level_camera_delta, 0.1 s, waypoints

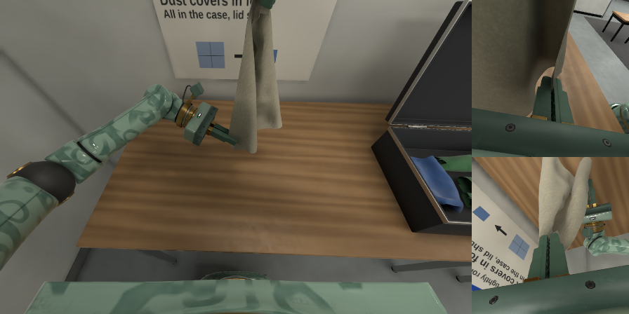R 51 77 361, -12 94 32, -41 25 -88, 2. L -7 371 325, 89 36 -28, -30 -1 -96, 2. Base. Head 0 54. Camera 546, 0 81 58, 100 0 0

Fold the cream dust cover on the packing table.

R510506496500499499498 L473483501502495509498 B500501500
